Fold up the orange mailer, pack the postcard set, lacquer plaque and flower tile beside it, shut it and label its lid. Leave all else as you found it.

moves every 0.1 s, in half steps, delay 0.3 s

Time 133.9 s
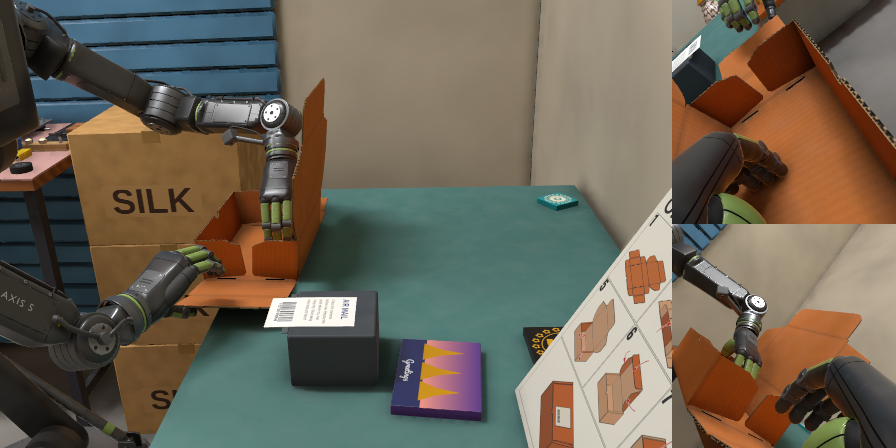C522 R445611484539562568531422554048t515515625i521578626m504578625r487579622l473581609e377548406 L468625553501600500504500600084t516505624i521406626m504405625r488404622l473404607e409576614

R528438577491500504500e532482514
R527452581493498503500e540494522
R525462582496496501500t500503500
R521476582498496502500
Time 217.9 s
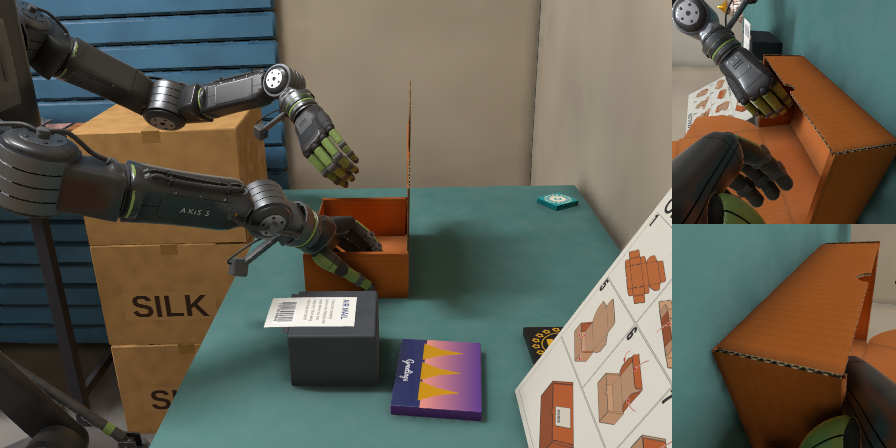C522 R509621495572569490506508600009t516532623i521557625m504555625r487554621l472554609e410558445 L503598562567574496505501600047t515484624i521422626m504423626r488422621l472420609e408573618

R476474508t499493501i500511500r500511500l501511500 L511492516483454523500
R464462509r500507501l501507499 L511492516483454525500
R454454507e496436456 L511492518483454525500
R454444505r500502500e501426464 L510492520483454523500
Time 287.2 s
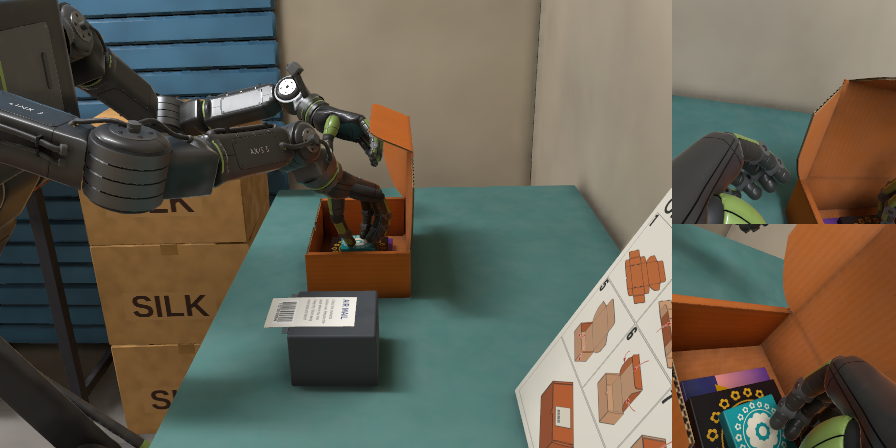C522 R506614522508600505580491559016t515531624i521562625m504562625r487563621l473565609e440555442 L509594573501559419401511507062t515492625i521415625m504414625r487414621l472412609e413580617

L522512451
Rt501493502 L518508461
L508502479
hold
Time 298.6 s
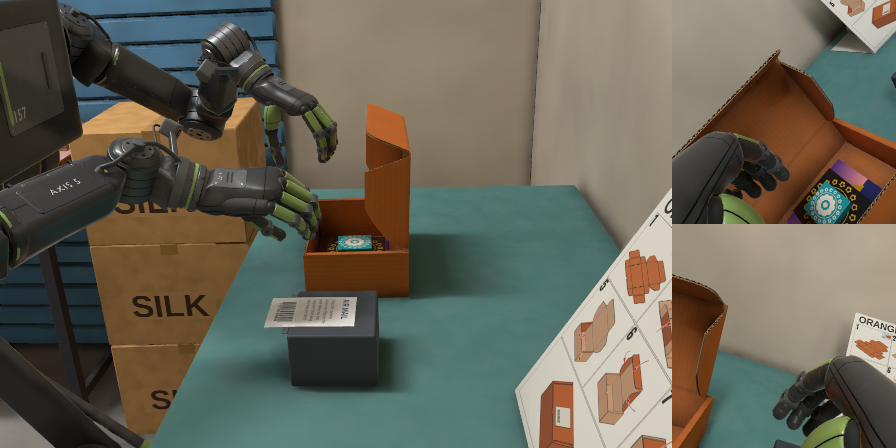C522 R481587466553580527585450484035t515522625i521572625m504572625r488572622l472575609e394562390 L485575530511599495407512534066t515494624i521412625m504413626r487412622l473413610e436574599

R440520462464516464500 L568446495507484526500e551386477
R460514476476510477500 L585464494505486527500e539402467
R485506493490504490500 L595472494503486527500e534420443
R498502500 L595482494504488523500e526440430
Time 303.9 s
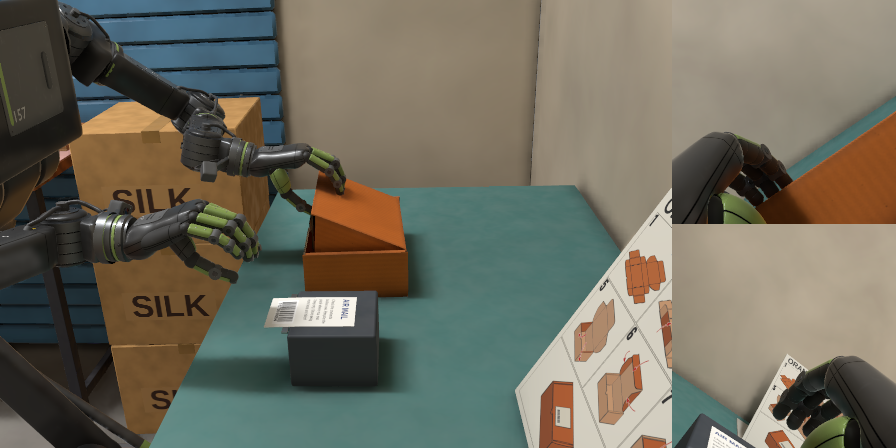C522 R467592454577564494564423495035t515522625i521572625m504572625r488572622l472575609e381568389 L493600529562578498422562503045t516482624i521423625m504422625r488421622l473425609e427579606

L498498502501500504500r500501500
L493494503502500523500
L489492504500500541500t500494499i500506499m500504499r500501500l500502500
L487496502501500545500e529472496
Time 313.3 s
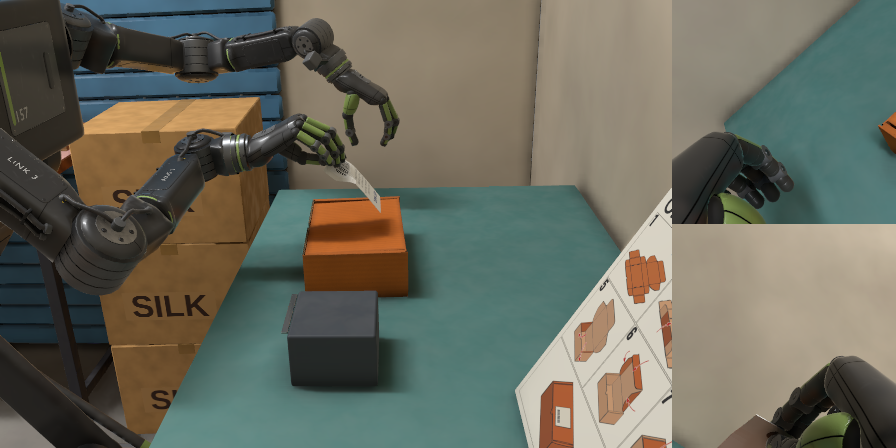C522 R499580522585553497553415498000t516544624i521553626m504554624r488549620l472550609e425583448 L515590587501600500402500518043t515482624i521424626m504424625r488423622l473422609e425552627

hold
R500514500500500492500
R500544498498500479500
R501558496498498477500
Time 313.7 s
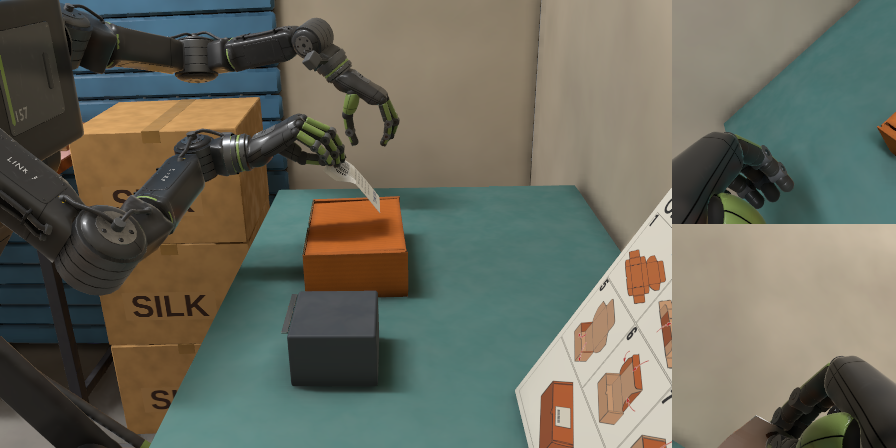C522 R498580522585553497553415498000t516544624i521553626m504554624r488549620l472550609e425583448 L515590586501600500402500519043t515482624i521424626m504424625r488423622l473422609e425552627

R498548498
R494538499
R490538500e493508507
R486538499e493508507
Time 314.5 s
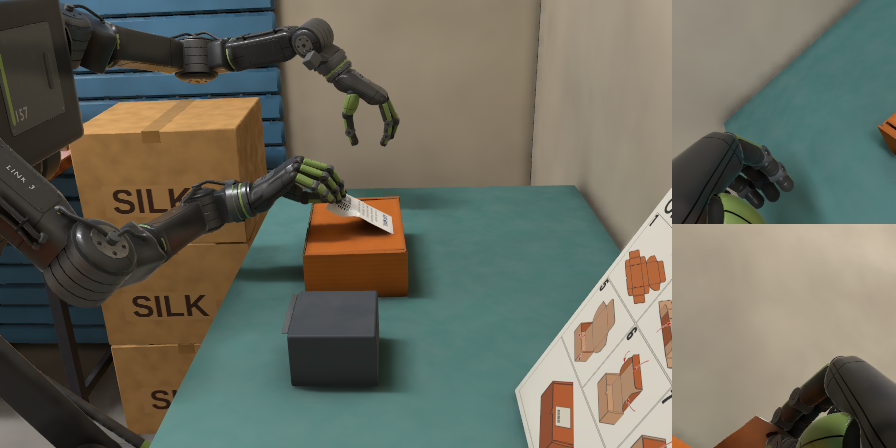C522 R497597522591542497542409499000t516544624i521553626m504554624r488549620l472550609e419589450 L515590586501600500402500519043t515482624i521424626m504424625r488423622l473422609e425552627

Rt502525487i498480490
hold
hold
R503492496500502518500t501513495i500490496m500495498
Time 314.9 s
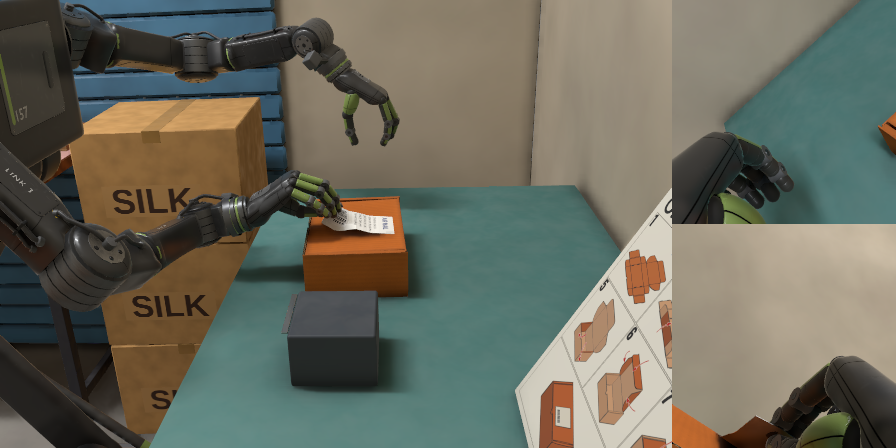C522 R496601522591542497542409499000t516544624i521553626m504555625r488549620l472550609e418590450 L515590586501600500402501518043t515482624i521424626m504424625r488423622l473422609e425552627

R509486496503502539500t501500500i501500500m500499500
R513486496502500551500t500498500i500503500m500502500r500502500l500502500e517484495
R513488498503500558500t500496500i500505500m500504500r500504500l500505500e526478503
R515490497502500562500t500489500i500511500m500511500r500510500l500512500e530474512
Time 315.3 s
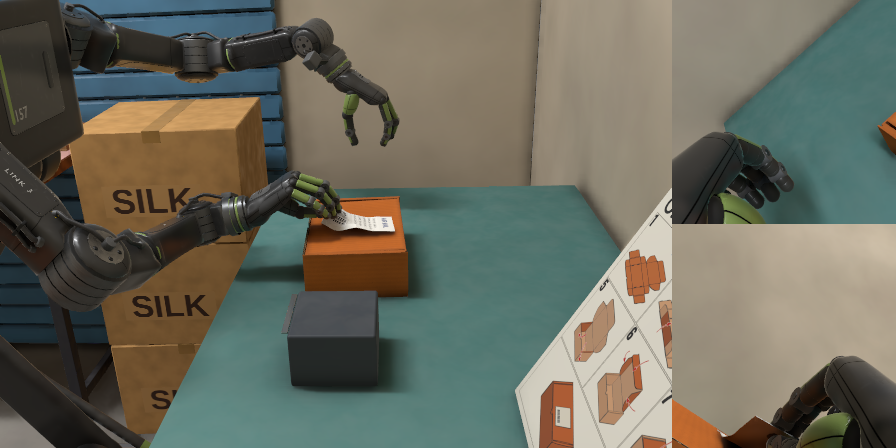C522 R496601521586551496551414498000t515543624i521553626m504555625r488549620l472550609e418590449 L515590586500600500402500518043t515482624i521424626m504424625r488423622l473422609e425552627

R516494499502500564500t500476500i500521500m500521500r500521501l500522500e533470521
R516496499504500564500t500461499i499526500m500526501r500534501l501527501e535464529
R516502499504500564500t501457496i499522500m500524500r500528501l498527499e536460536
R516504499502500564500t500472497i500516500m500514500l500516499e537452538
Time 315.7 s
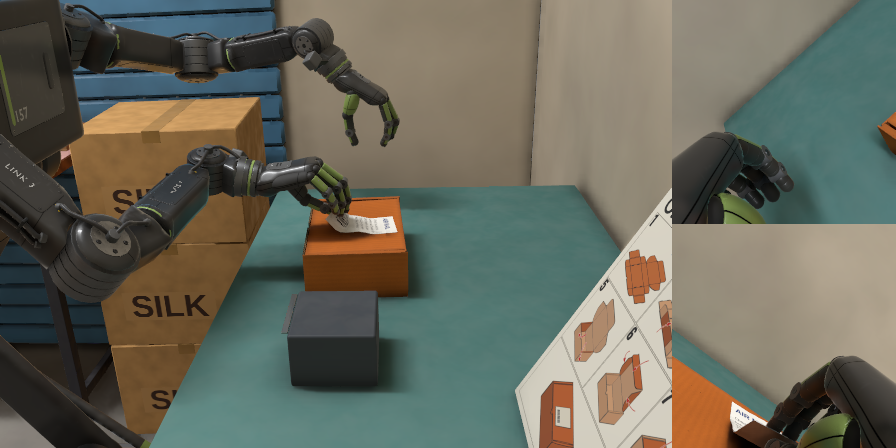C522 R499601521551586498586449497021t515531624i521566626m504567625r488561621l472563610e424584451 L515590586501600500402500519043t515482624i521424626m504424625r488423622l473422609e425552627

R515506499503500560500t500497500r499507500l501507499e545436531
R513508498503500556500t499509502i500503499l502503499e546426525
R513510496503500549500t500509502l501503499e539428528
R509508498503500539500r500501500e529440528
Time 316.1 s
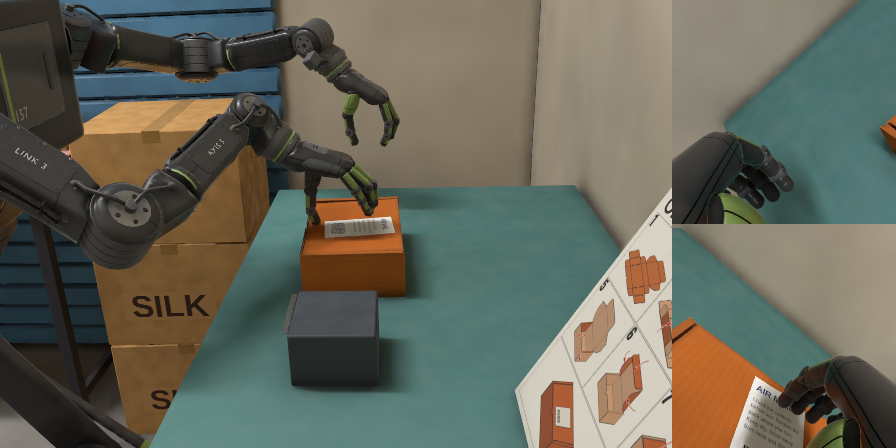C522 R501603522512599499599488497082t516492622i521589626m504590625r488588622l471590609e433573458 L515590586501600500402500518043t515482624i521424626m504424625r488423622l473422609e425552627

R505510497503502527500l499502499e518456524
R496512497t500501500i501502500e509478508
R490514498499500504500e503494496
R488514498i501502501l500499500e500500492
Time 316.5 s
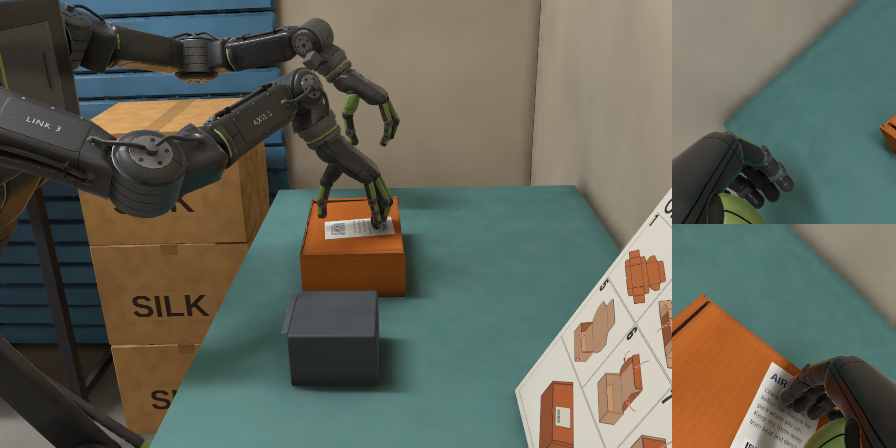C522 R503603521479598501598521497072t515502624i520589625m504590625r487591622l473593608e440560463 L515590586501600500402501519043t515482624i521424626m504424625r488423622l473422609e425552627

R486514497m500501501l501498501e501498494
R486512497e501498496
R486512497l500500501e501498496
R484512499l499501500e501498496
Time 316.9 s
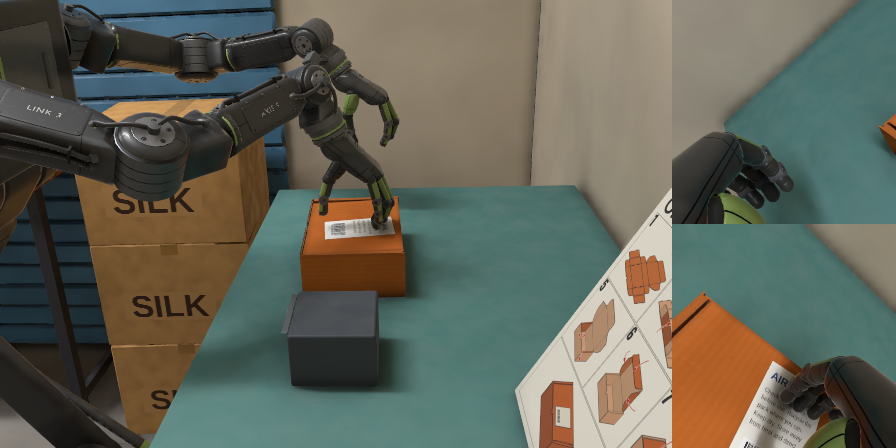C522 R503603522478598501597522497073t515503624i521591625m504591625r487591622l472592608e441558461 L515590586501600500402500519043t515482624i521424626m504424625r488423622l473422609e425552627

R484512499i501498500m500499500e501496496
R484512499i501496500l500502499e501496496
R484510499i501494501e500496498
Ri501493501e500496498
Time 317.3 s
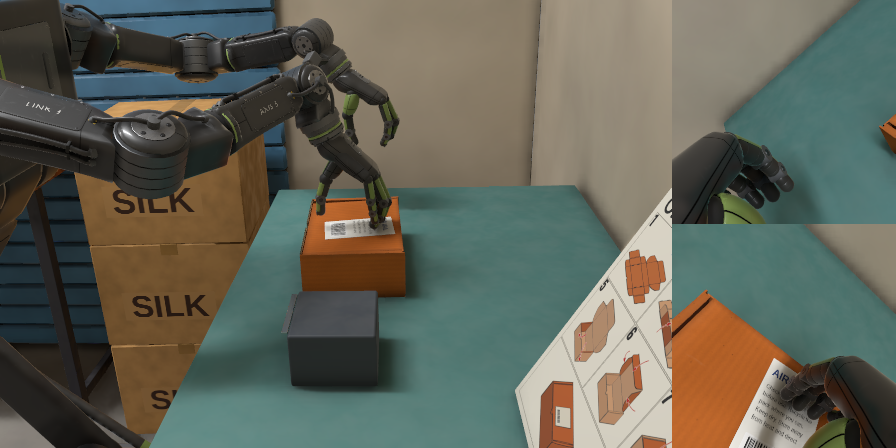C522 R501603522478598501598522497076t515503624i521595625m504592626r487591622l472591608e441556459 L515590586501600500402500519043t515482624i521424626m504424625r488423622l473422609e425552627

R486510497i501492501m500499500
Rl500499501
Ri500493501
Ri499494500l500500501
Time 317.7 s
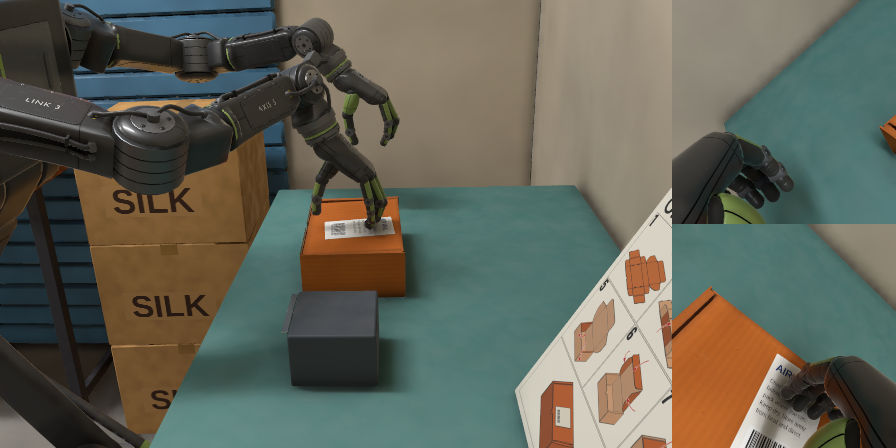C522 R500603522478597501597522497074t515503624i522594625m504591625r487591622l473593608e442555458 L515590586501600500402500518043t515482624i521424626m504424625r488423622l473422609e425552627

hold
Ri499495500
Ri499500500
R496504497t500504500i500499500m500496500r500496500l500498501e501494504
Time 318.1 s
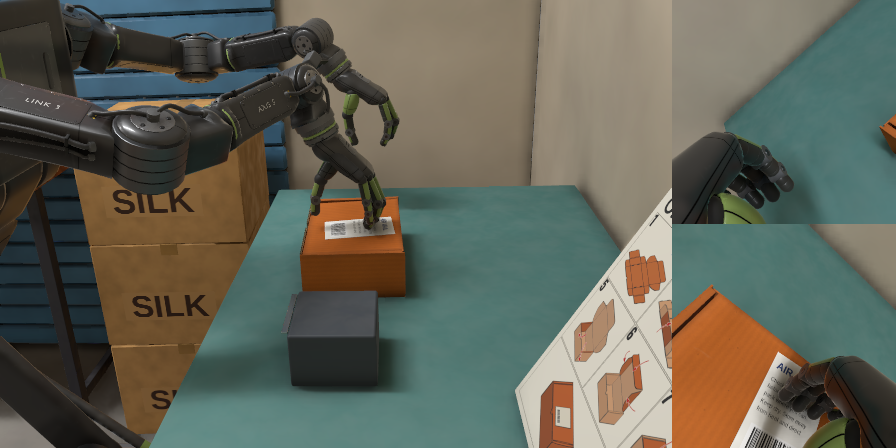C522 R500603522477597501597523497072t515503624i522589625m504591625r487591622l473592608e442555458 L515590586501600500402501518043t515482624i521424626m504424625r488423622l473422609e425552627

R519492498t500507500i500497500m500498500e508470514
R540478496500500498500t500515500i500493500m500496500e512452521
R529480496500500482500t500501500i500501500e509464496
R502498498498500467500e499502471
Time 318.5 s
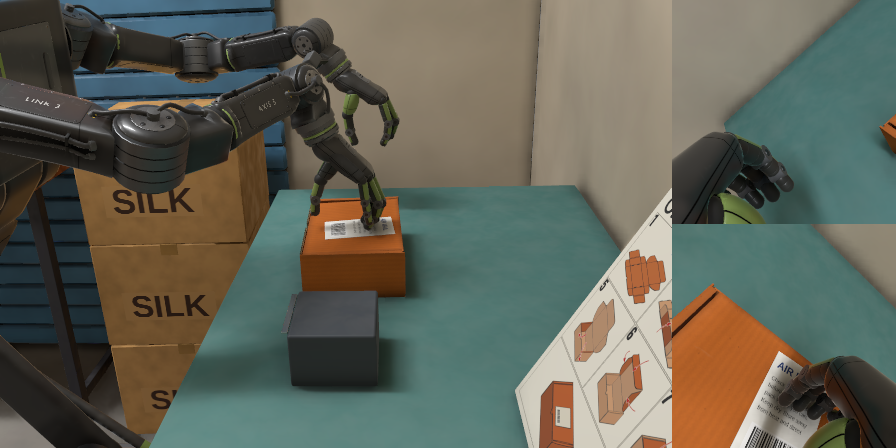C522 R500603522476597501597524497067t515505624i521586625m504589625r487589622l473590609e443552459 L515590586501600500402501518043t515482624i521424626m504424625r488423622l473422609e425552627

R488518498500500467500
R490526498501500476500
R494526499501500486500i500501500
R496520499
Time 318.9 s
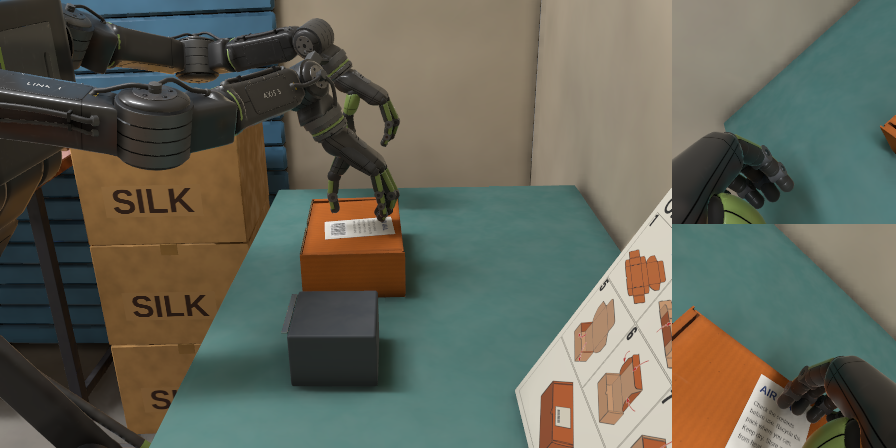C522 R505602521492600500600508497062t515509624i521585625m504587625r487587622l473589609e443550454 L515590586500600500402500519043t515482624i521424626m504424625r488423622l473422609e425552627

R498512498
R496512497m500501501
hold
Ri501502500
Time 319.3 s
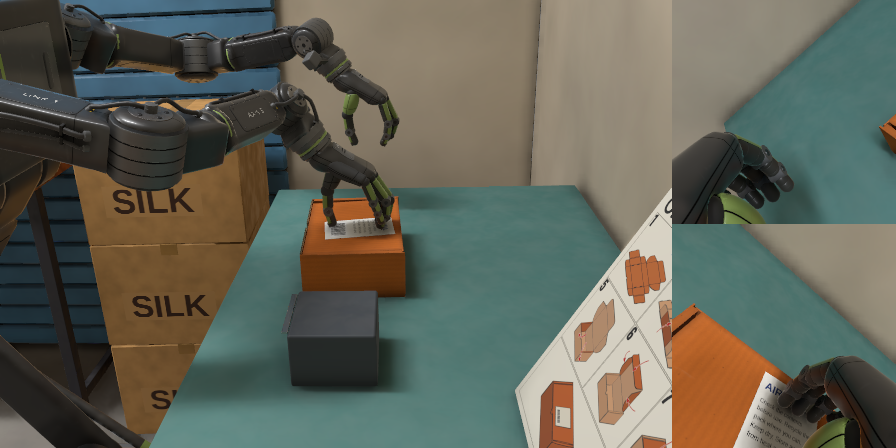C522 R505606521502600500600498497063t515508624i521585625m504586625r487587622l473589609e442553453 L515590586501600500402501518043t515482624i521424626m504424625r488423622l473422609e425552627

hold
hold
R488476498499500504500i501503500
R480442498500500502500
R463424501499500496500i500500501
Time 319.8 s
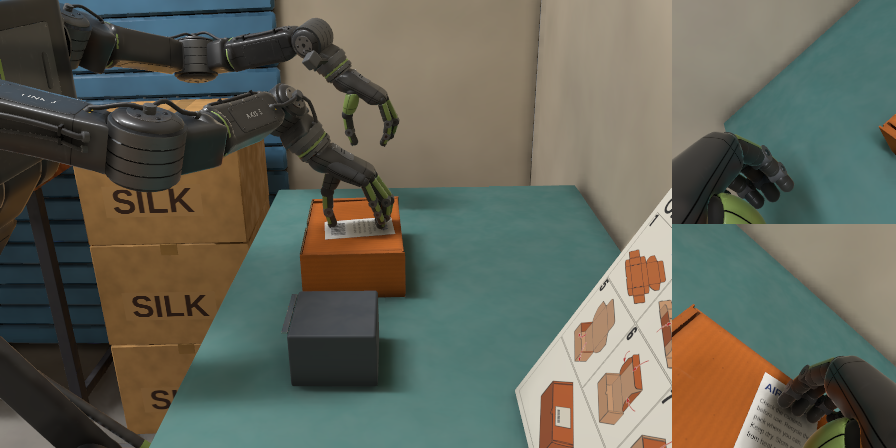C522 R505606521502600500600498497063t515508624i521585625m504586625r487587622l473589609e442553453 L515590586501600500402501519043t515482624i521424626m504424625r488423622l473422609e425552627

R445428501500500492500i499499500
R435434499500500488500e504474480
R437440500500500488500
R459464500499500494500
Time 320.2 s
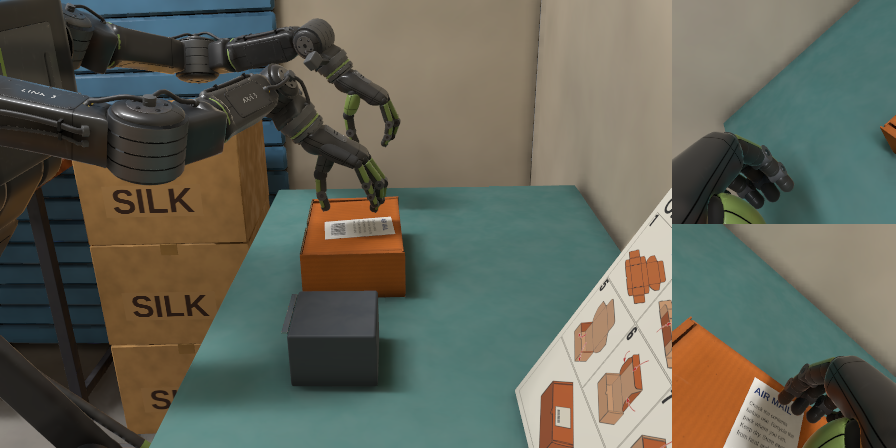C522 R500595522504600500600496497065t515508624i522588626m504587626r487587622l473589609e443548449 L515590586500600500402500519043t515482624i521424626m504424625r488423622l473422609e425552627

R486486499
hold
hold
R493488472t500494500i500505500m500505500r500506500l499505498
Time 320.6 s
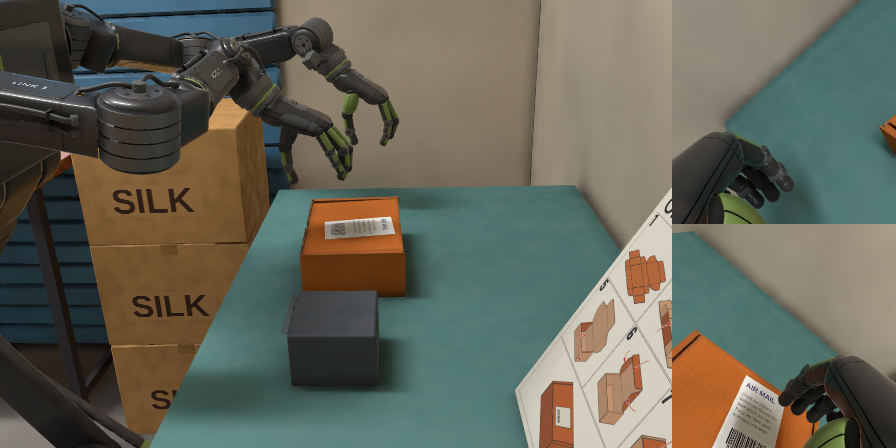C522 R490585522511599500599489496064t515508624i521587625m504587626r487587622l473589609e443545446 L515590586501600500402501518043t515482624i521424626m504424625r488423622l473422609e425552627

R488476445t500485500i500515500m500514500r500512500l500509496
R488470435i500513500r500512500l500510496
R488472435r500508500
R488474437e485480442
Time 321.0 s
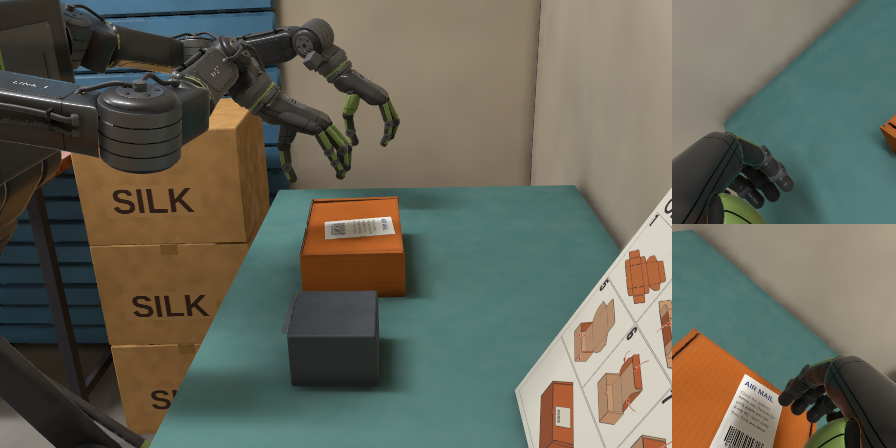C522 R489583518511599500599489496071t515504624i521590625m504590626r487591622l472592608e442544441 L515590586500600500402500519043t515482624i521424626m504424625r488423622l473422609e425552627

R490474437l500501499e483480444
R490472437
R489474441
R493482462
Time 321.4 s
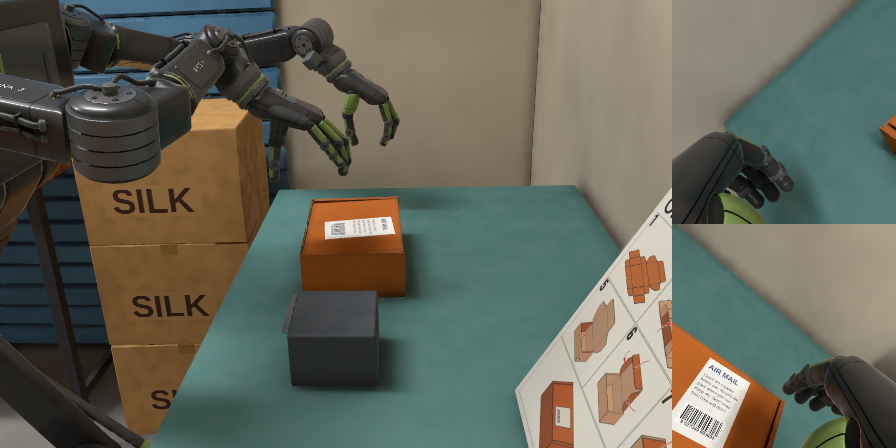C522 R487578504511599500599489497093t515492624i521601625m504601626r487601622l473600605e439541428 L515590586501600500402500519043t515482624i521424626m504424625r488423622l473422609e425552627

hold
R498498500
hold
hold
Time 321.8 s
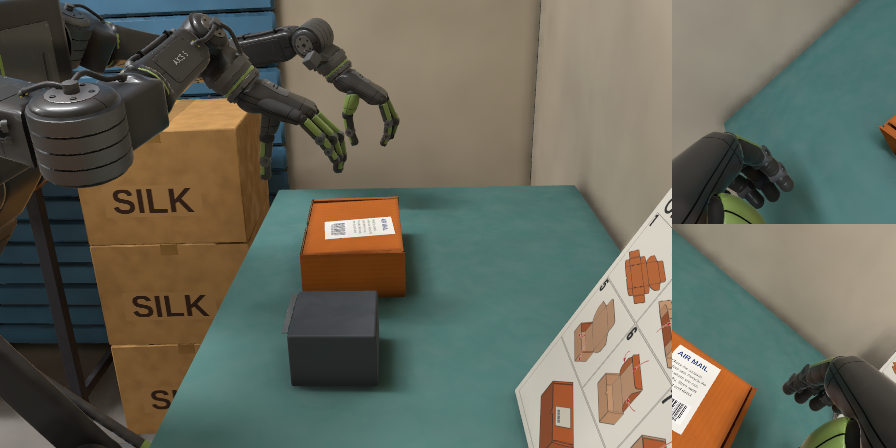C522 R486574494511599500599489497093t515492624i521601625m504601626r487601622l473601604e436540421 L515590586501600500402500519043t515482624i521424626m504424625r488423622l473422609e425552627

hold
hold
hold
hold
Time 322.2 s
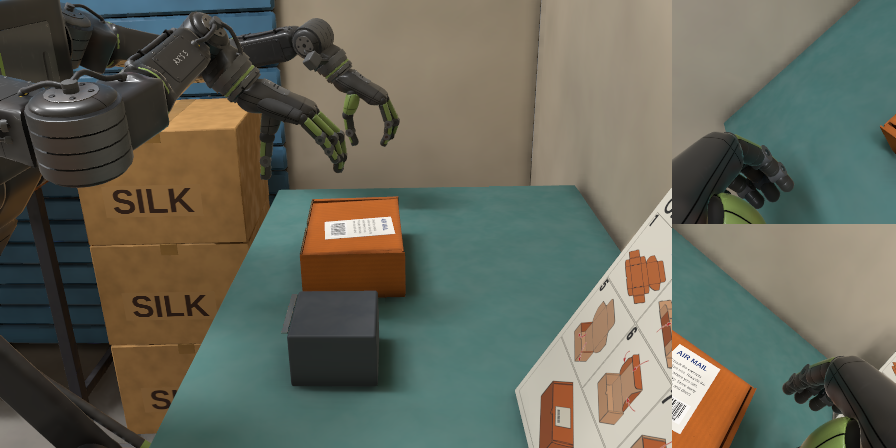C522 R486574495511599500599489497093t515492624i521601625m504601626r487601622l473601604e436540421 L515590586500600500402500518043t515482624i521424626m504424625r488423622l473422609e425552627

hold
hold
hold
hold
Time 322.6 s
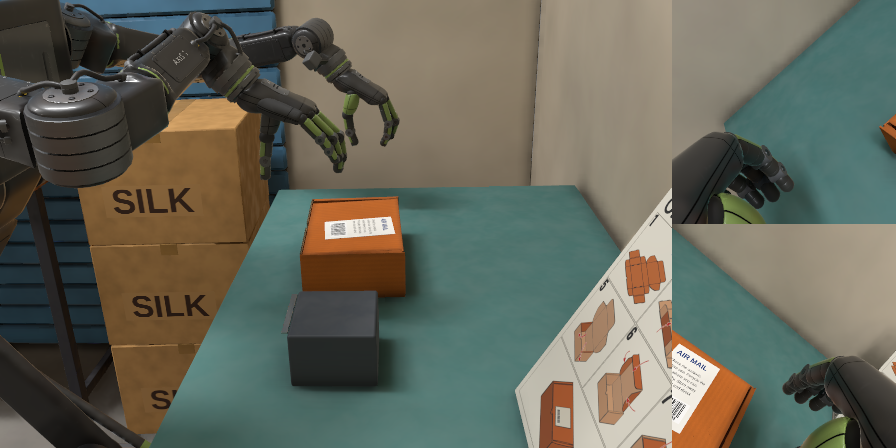C522 R486574494511599500599489496093t515492624i521601625m504601626r487601622l473601604e436540421 L515590586501600500402500519043t515482624i521424626m504424625r488423622l473422609e425552627

hold
hold
hold
hold
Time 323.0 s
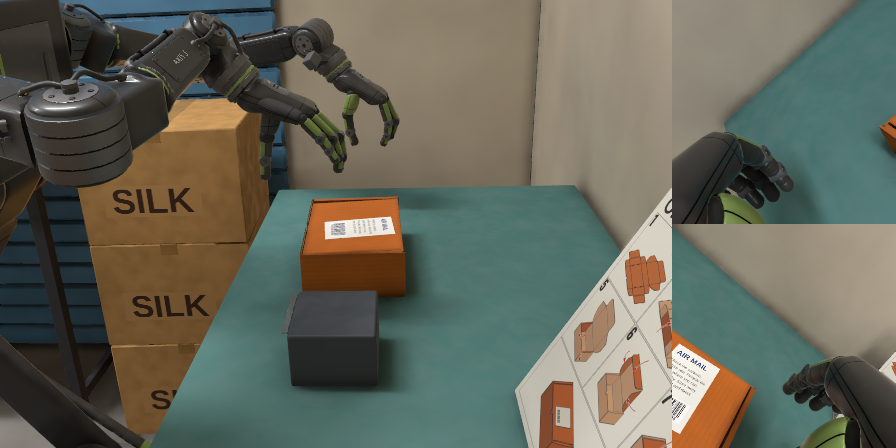C522 R486574494511599500599489496093t515492624i521601625m504601626r487601622l473601604e436540421 L515590586501600500402500518043t515482624i521424626m504424625r488423622l473422609e425552627

done
